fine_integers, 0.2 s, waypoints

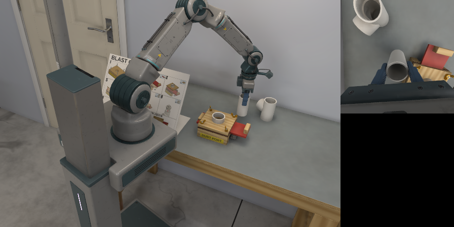R 605 -165 128, 1 0 -100, -83 -56 0, 48. Base. Camera -551 -699 944, 61 52 -59, 66 -75 2
60474,-16488,12841,-27759,14651,-82,4764,0,0,0

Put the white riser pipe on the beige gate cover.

57320,-15576,17585,-27766,14653,-25,3674,2,0,-2
